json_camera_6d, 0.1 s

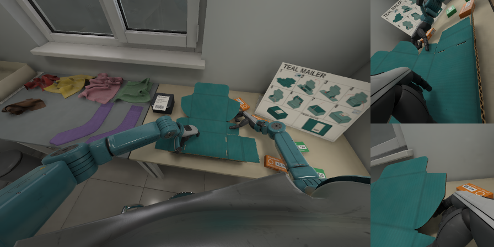R 266 -13 720, -81 24 54, 13 -82 56, 48, tips 15 4 125, 15 90 126, 6 43 74. L 25 86 645, 0 56 83, -83 46 -31, 60, tips 15 4 125, 15 -97 125, 6 -44 74. Base. Head -13 56. Camera 616, 0 -56 -83
{"right": {"position": [0.266, -0.013, 0.720], "rotation": [-0.571, -0.523, -0.633, 0.130, -0.819, 0.559], "gripper": 0.048, "thumb": [0.015, 0.004, 0.125], "index": [0.015, 0.090, 0.126], "middle": [0.006, 0.043, 0.074]}, "left": {"position": [0.025, 0.086, 0.645], "rotation": [0.555, 0.687, -0.469, -0.832, 0.461, -0.310], "gripper": 0.060, "thumb": [0.015, 0.004, 0.125], "index": [0.015, -0.097, 0.125], "middle": [0.006, -0.044, 0.074]}, "base": [0.000, 0.000, 0.000], "head": [-0.220, 0.971]}

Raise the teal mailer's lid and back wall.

{"right": {"position": [0.266, -0.013, 0.720], "rotation": [-0.571, -0.523, -0.633, 0.130, -0.819, 0.559], "gripper": 0.047, "thumb": [0.015, 0.004, 0.125], "index": [0.015, 0.089, 0.126], "middle": [0.006, 0.044, 0.074]}, "left": {"position": [-0.009, 0.080, 0.647], "rotation": [0.680, 0.606, -0.413, -0.734, 0.563, -0.380], "gripper": 0.060, "thumb": [0.015, 0.004, 0.125], "index": [0.015, -0.096, 0.125], "middle": [0.006, -0.044, 0.074]}, "base": [0.000, 0.000, 0.000], "head": [-0.221, 0.971]}
